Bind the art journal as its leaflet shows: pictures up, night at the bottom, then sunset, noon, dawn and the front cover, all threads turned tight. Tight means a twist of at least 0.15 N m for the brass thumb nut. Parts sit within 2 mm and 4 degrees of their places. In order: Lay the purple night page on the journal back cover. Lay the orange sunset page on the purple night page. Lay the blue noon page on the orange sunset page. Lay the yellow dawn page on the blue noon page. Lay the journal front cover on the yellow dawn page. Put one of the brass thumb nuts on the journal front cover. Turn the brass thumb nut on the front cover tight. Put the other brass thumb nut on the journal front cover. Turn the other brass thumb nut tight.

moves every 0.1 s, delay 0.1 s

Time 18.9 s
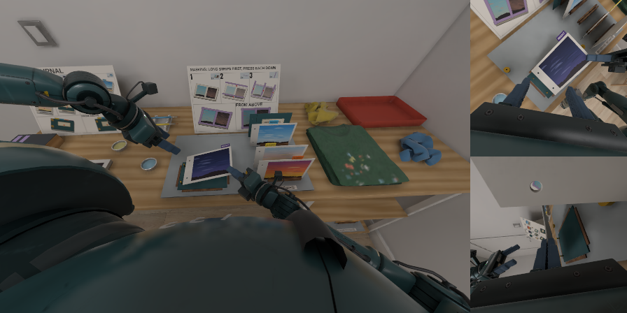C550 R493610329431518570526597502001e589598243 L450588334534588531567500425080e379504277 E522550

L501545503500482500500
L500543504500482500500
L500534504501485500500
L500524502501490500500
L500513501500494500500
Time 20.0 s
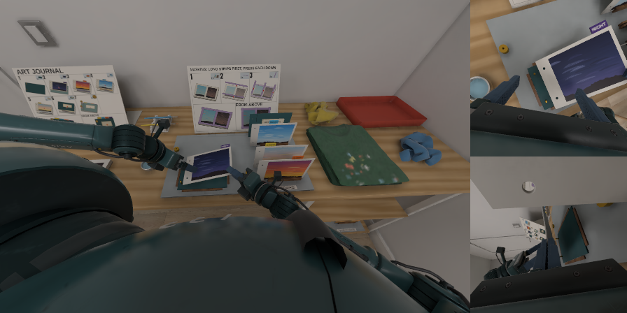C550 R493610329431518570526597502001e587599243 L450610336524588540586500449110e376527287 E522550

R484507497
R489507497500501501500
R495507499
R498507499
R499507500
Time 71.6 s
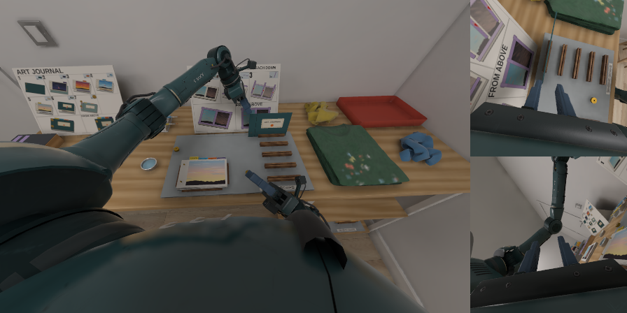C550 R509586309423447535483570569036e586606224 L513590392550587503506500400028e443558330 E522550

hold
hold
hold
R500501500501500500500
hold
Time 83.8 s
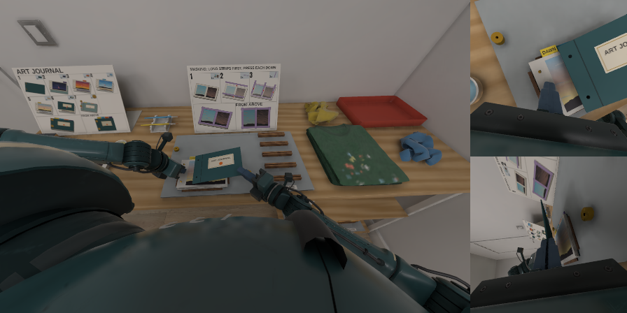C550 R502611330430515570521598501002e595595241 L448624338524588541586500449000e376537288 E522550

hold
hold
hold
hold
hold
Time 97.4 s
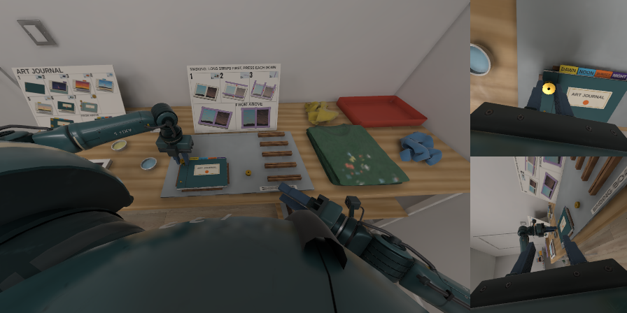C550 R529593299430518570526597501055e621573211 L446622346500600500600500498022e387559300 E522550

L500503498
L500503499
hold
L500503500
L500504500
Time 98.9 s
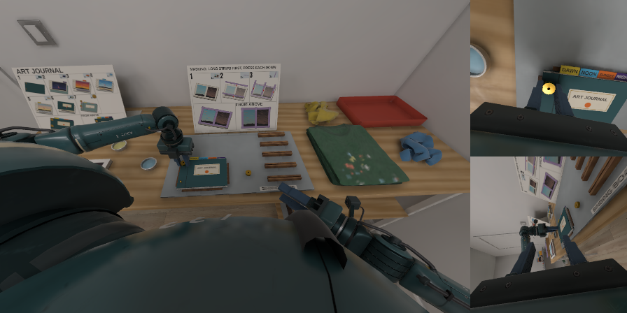C550 R529593299430518570526597501055e621573211 L446624346500600500600500492022e387559300 E522550

L500500500499536500500
L500500500499546500500
L501500500500550500500
L501500500500550499500
L501500500500551499500
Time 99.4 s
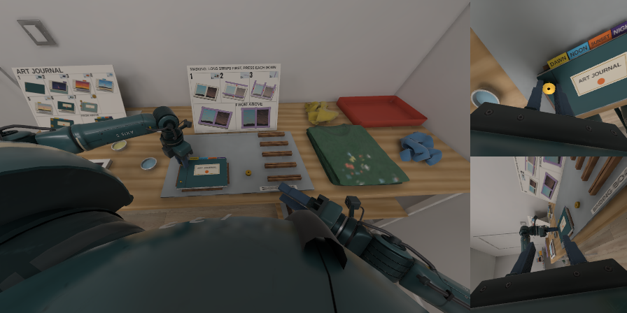C550 R529593299430518570526597501055e621573211 L446624346500600500568500427022e387558300 E522550

L501500500500551499500
L501500499499551499500
L501500499499551499500
L501500499499551499500
L501500498499551499500
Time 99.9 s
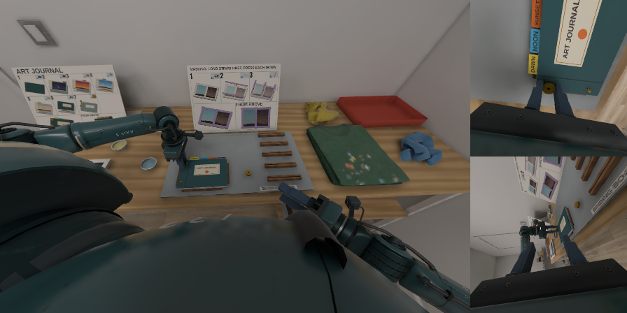C550 R529593299430518570526597501055e621573211 L445624346499600501478501402022e387557301 E522550

L501500498499551499500
L501500498498551499500
L501500498498551500500
L501500498499551500500
L501500498499551500500
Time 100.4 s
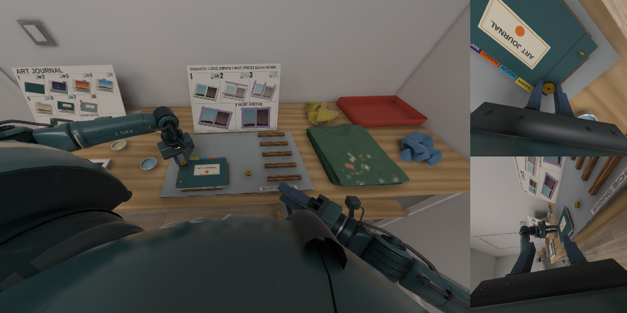C550 R529593299430518570526597501055e621573211 L446624346500600501404500472022e387556301 E522550

L500500498498550500500
L500500497499550500500
L500500498499549500500
L499500498499541500500
L499500498499527500510
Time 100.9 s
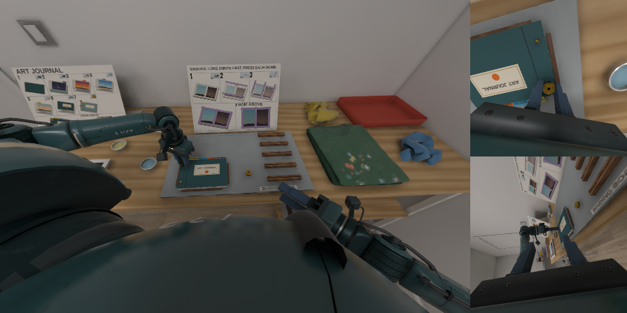C550 R529593299430518570526597501055e621573211 L446624346500600501418500558022e387555301 E522550

L499500498499504500509
L500500499499481500500
L500500500500462500500
L500500500500450500500
L500500500500446501500
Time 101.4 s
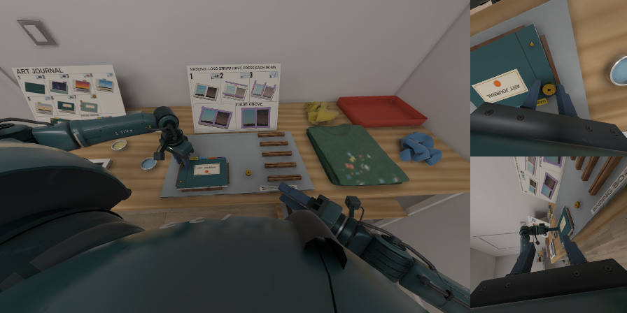C550 R529593299430518570526597501055e621573211 L446624346500600500402500520031e387556301 E522550

L500500500500445501500
L500500500500445501500
L500500500500445500500
L500500500501445500500
L499500500500445501500
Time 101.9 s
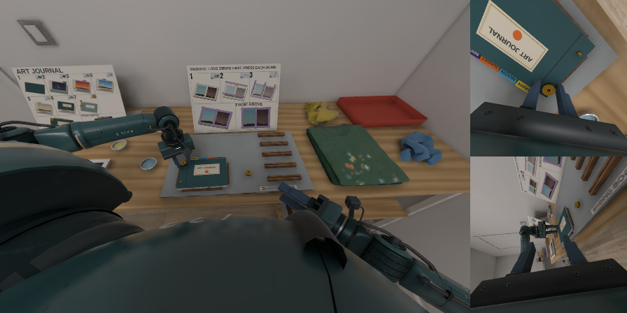C550 R529593299430518570526597501055e621573211 L446624346500600500434500425031e387557301 E522550

L499500500500445501500
L500500500500446500500
L501500500500446500500e500500500
L500500500500445501500
L500500500500445501500
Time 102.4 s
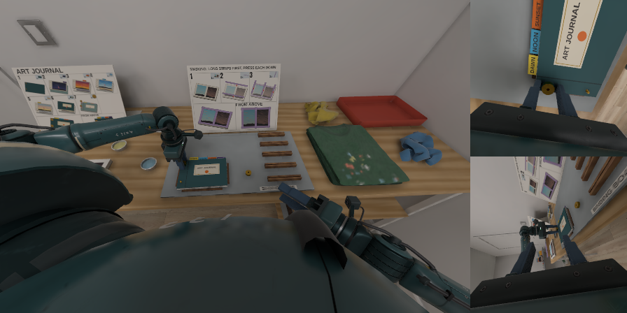C550 R529593299430518570526597501055e621573211 L446624346500600500521500402031e387558300 E522550

L500500500500445501500
L500500500501445501500
L500500500501445501500
L500500500500445500500
L500500500500445500500
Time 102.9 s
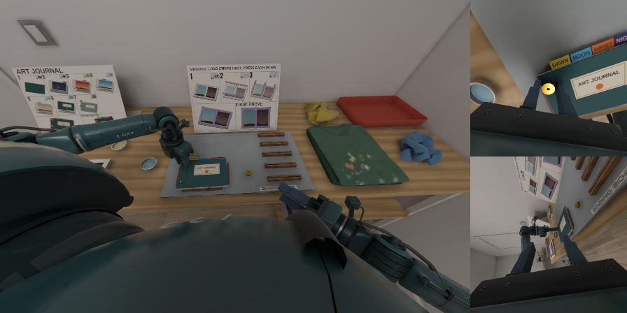C550 R529593299430518570526597501055e621573211 L446624346500600500595500470031e387560300 E522550

L500501499500445501500
L500500500500446501500
L500500500500446501500
L500500500500445501500
L500500500500445500500e500500500
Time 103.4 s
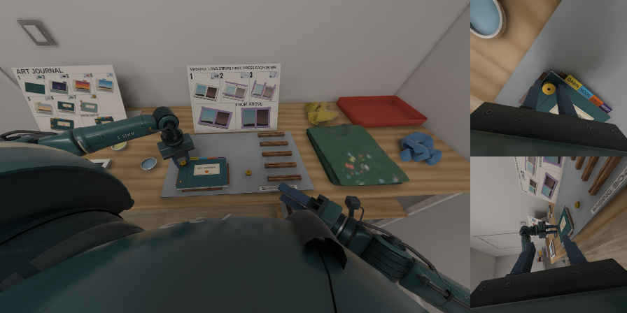C550 R529593299430518570526597501055e621573211 L446625346500600500574500567031e388562299 E522550

L500500500500445500500
L500500500500445501500
L500500500500447501469
L500500500500457501500
L500500500500469500500
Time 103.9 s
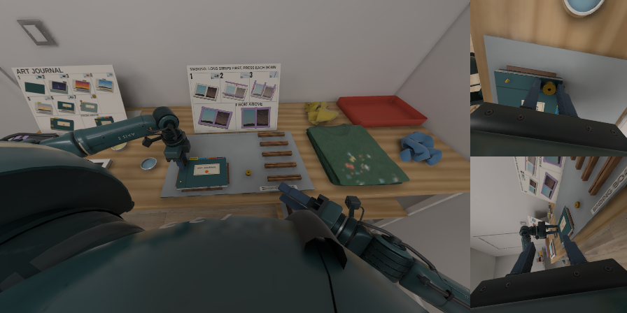C550 R529593299430518570526597501055e621573211 L446624346500600500482500598024e388563298 E522550

L500500499500483500500
hold
hold
hold
hold
L500500499500512500500
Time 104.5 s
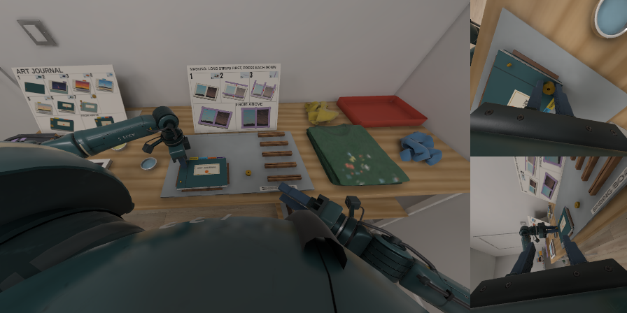C550 R529593299430518570526597501055e621573211 L446624346500600500461500592022e388564298 E522550

L500500499500526500500
L500500499500540500500
L500500499500550500500
L500500499500555499500
L500500499500556499500
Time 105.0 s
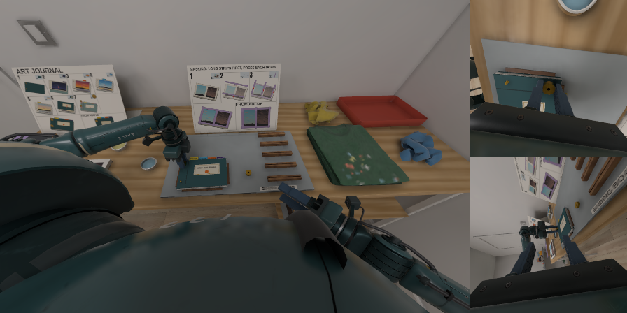C550 R529593299430518570526597501055e621573211 L446624346500600500535500594022e387562299 E522550

L500500499500556500500
L500500499500556500500
L500500499499556499500
L500500500499555499500
L500501500500555499500
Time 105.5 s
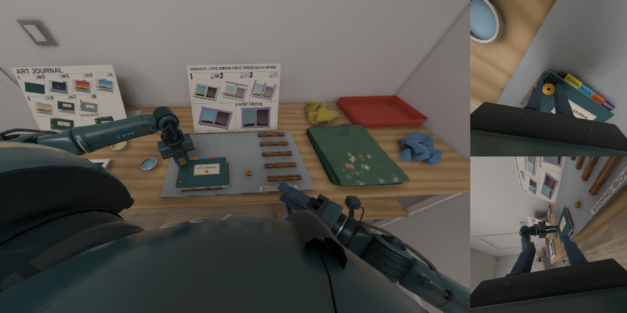C550 R529593299430518570526597501055e621573211 L446624346500600500597500525022e387560300 E522550

L501501500500555499500
L501501500500555499500
L501501500499555499500
L501501500499555499500
L501501499499555499500
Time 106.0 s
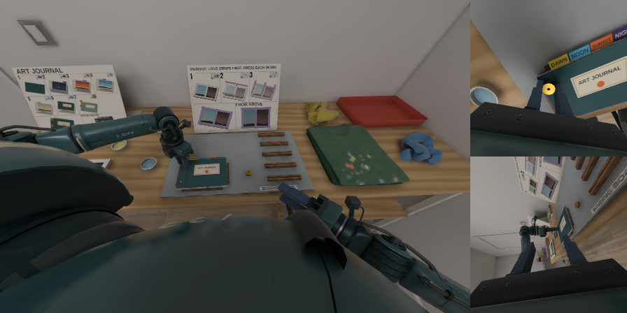C550 R529593299430518570526597501055e621573211 L445624346499600500563501422022e387558300 E522550

L501501499499555499500
L501501499499555499500
L501501499499555499500
L501501499498555499500
L501501499498555499500
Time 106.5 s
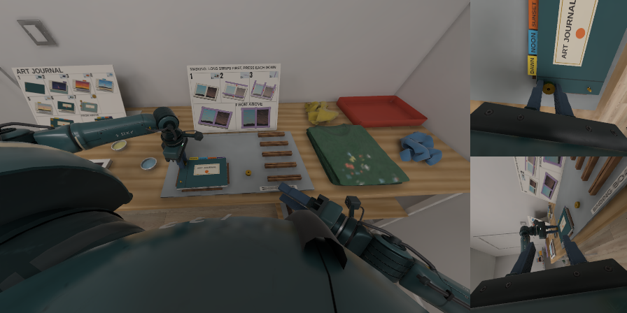C550 R529593299430518570526597501055e621573211 L445624346499600501474501403022e387557301 E522550

L501501499498555499500
L501501499499555499500
L501501499499555500500
L501501499499555500500
L501501499499555499500
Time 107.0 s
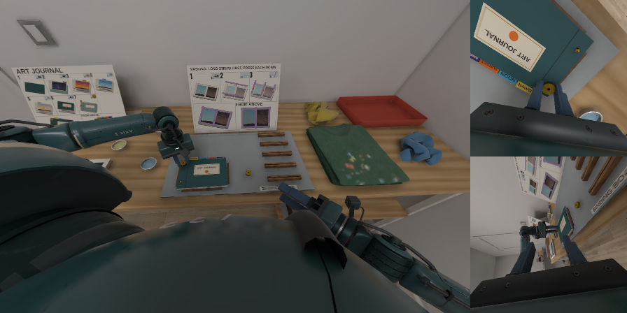C550 R529593299430518570526597501055e621573211 L446624346500600501403500474022e387556301 E522550

L501501499499555499500
L501501499499553500500
L501500499499543500500
L500500499499529499510
L500500499499505499509
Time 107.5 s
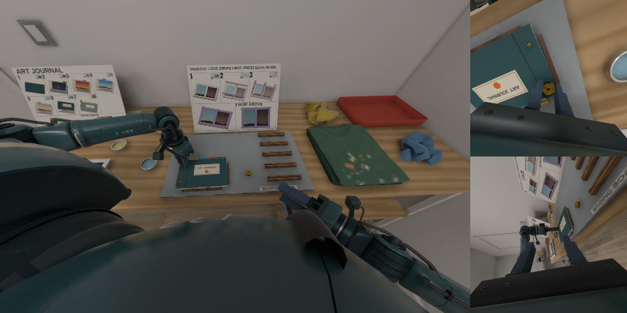C550 R529593299430518570526597501055e621573211 L446625346500600500421500561022e387555301 E522550

L500500499500481500500
L500500500500462501500
L500500500500451501500
L500500500500446500500
L500500500500445500500
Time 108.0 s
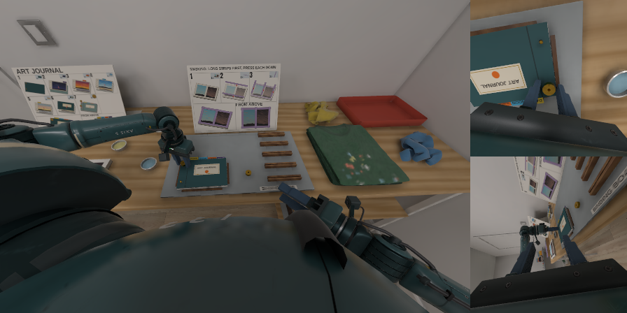C550 R529593299430518570526597501055e621573211 L446625345500600500400500510031e387556301 E522550

L500500500500445501500
L500500500500445501500
L500500501501445500500
L500500500501445500500e500499500
L500500500500445501500
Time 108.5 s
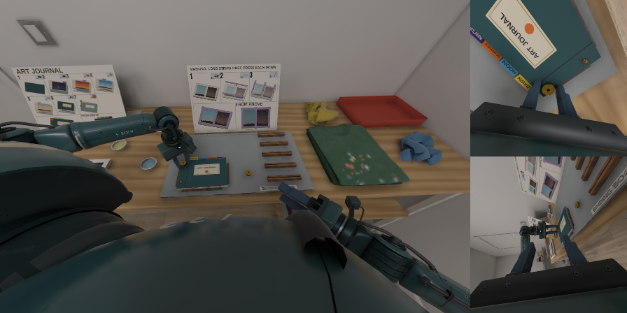C550 R529593299430518570526597501055e621573211 L446625346500600500442500418031e387557301 E522550

L500500500500446501500
L500500500500446500500
L500500500500445500500
L500500500500445501500
L500500500500445501500
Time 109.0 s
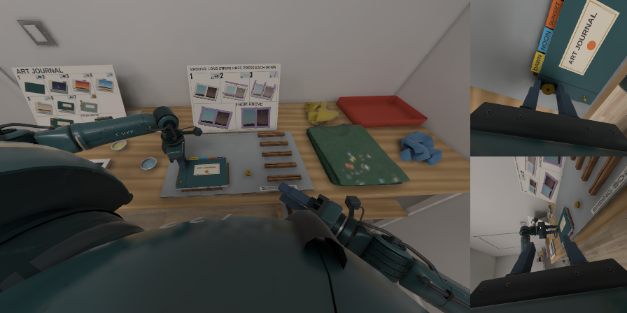C550 R529593299430518570526597501055e621573211 L446625346500600500541500409031e387558300 E522550

L500500500500445501500
L500500500501445501500
L500500500501445500500
L500500500500445500500
L500500500500445501500
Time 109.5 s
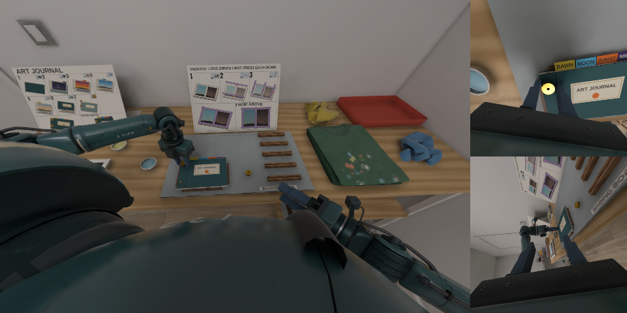C550 R529593299430518570526597501055e621573211 L446624346500600500600500490031e387560299 E522550

L500500500500446501500
L500500499500446500500
L500500500500445500500e500500500
L500500500500445501500
L500500500500445501500
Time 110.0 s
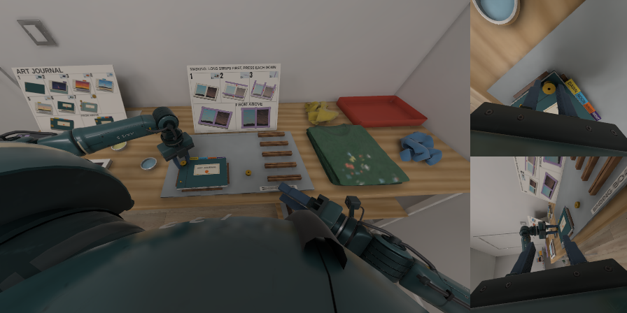C550 R529593299430518570526597501055e621573211 L446624346500600500558500581031e387561299 E522550

L500500500500445501500
L500500500500447500469
L500501500500457500500
L500500500500469501500
L500500499499483501500
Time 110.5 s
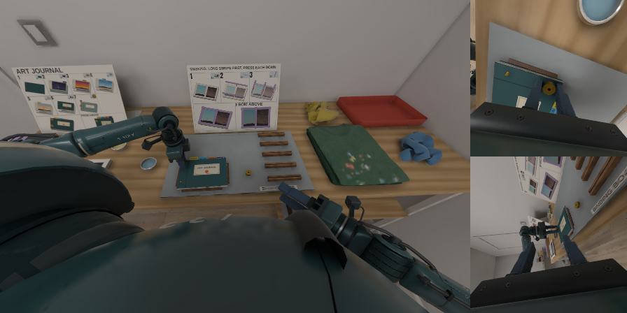C550 R529593299430518570526597501055e621573211 L446624346500600500471500596023e388564298 E522550

hold
L500500499500500500500
hold
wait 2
L500500499500512500500
L500500499500526500500
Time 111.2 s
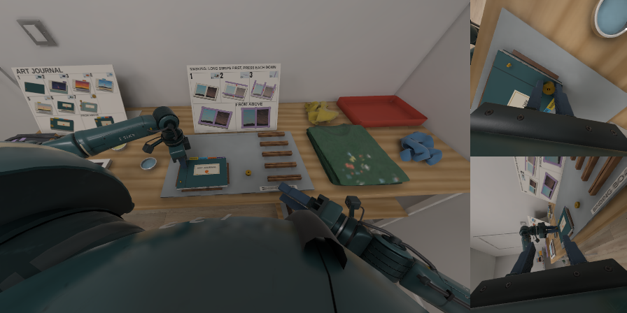C550 R529593299430518570526597501055e621573211 L446624346500600500463500593023e388564298 E522550

L500500499500539499500
L500500499499550499500
L500500499499555500500
L500500499499555500500
L500500499499555499500
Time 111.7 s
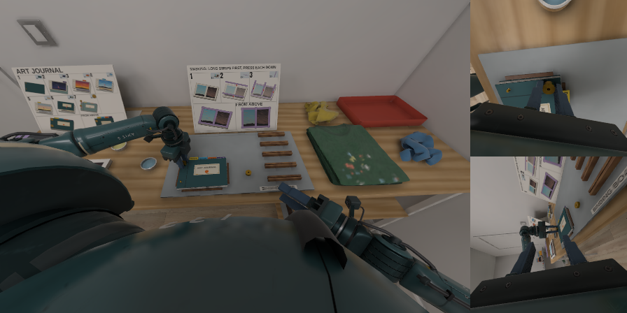C550 R529593299430518570526597501055e621573211 L446624346500600500555500584023e388562299 E522550

L500500499499555499500
L500500499499555500500
L500500500500555500500
L500500500500555499500
L500500500499555499500
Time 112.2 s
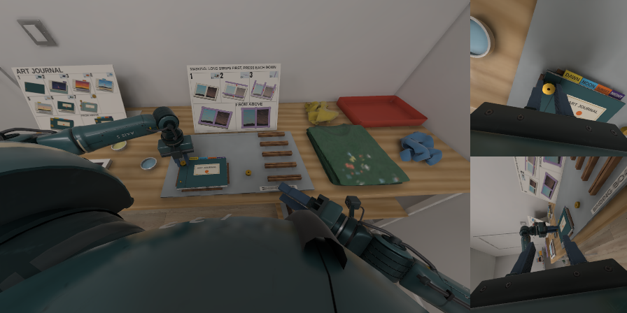C550 R529593299430518570526597501055e621573211 L446624346500600500600500505023e387560300 E522550

L501500500499555499500
L501500500500555499500
L501500500500555499500
L501500500499555499500
L501501499499555499500
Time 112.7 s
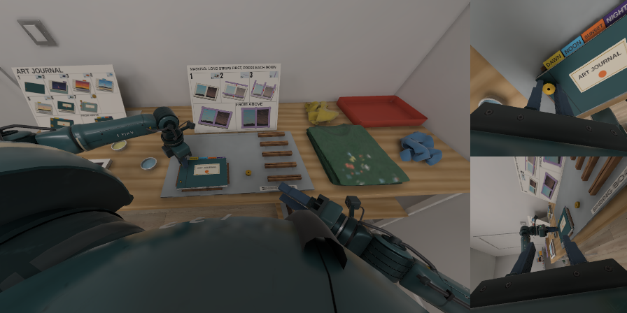C550 R529593299430518570526597501055e622573211 L445625346499600501554501416023e387558300 E522550

L501501499499555499500
L501501499499555499500
L501501499498555499500
L501501499498555499500
L501500499498555499500
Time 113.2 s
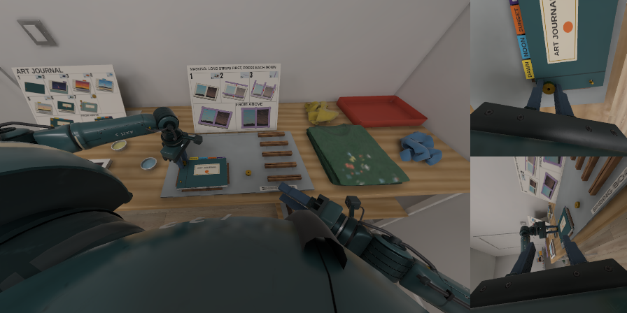C550 R529593299430518570526597501055e622573211 L446625346500600501445501416023e387557301 E522550

L501500499499555499500
L501501499499555500500
L501500499499555500500
L501500499499555500500
L501500499499554500500
